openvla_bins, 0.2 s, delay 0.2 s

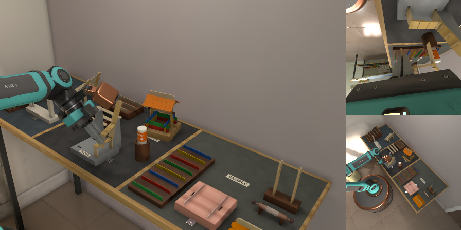R -228 77 1115, 60 78 19, 33 -45 83, 3. Camera 735, 4 -88 -48

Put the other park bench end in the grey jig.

103 117 144 125 147 132 0
